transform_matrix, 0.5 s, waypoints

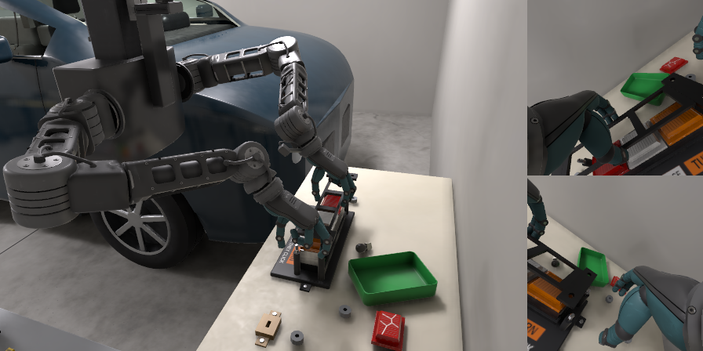R 569 -225 1002, 2 0 -100, 100 0 2, 75, tips 15 2 124, 24 91 126, 6 92 125, -10 40 66. L 582 2 994, 1 1 -100, -100 0 -1, 53, tips 15 -11 124, 23 -80 126, 7 -79 125, -10 -43 56. Base. Camera 770 -866 1517, -36 82 -45, 93 37 -6
right matrix: 0.000 1.000 0.018 0.569 1.000 0.001 -0.002 -0.225 -0.002 0.018 -1.000 1.002; gripper: 0.075; thumb: 0.015 0.002 0.124; index: 0.024 0.091 0.126; middle: 0.006 0.092 0.125; ring: -0.010 0.040 0.066
left matrix: -0.003 -1.000 0.006 0.582 -1.000 0.003 0.011 0.002 -0.011 -0.006 -1.000 0.994; gripper: 0.053; thumb: 0.015 -0.011 0.124; index: 0.023 -0.080 0.126; middle: 0.007 -0.079 0.125; ring: -0.010 -0.043 0.056
base: 0.000 0.000 0.000

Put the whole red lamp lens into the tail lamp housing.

right matrix: 0.000 1.000 0.018 0.569 1.000 0.000 -0.002 -0.266 -0.002 0.018 -1.000 1.000; index: 0.024 0.092 0.126; middle: 0.007 0.092 0.125; ring: -0.010 0.040 0.065
left matrix: -0.003 -1.000 0.004 0.574 -1.000 0.003 0.011 -0.019 -0.011 -0.004 -1.000 0.980; gripper: 0.037; thumb: 0.016 -0.028 0.122; index: 0.023 -0.072 0.124; middle: 0.006 -0.070 0.123
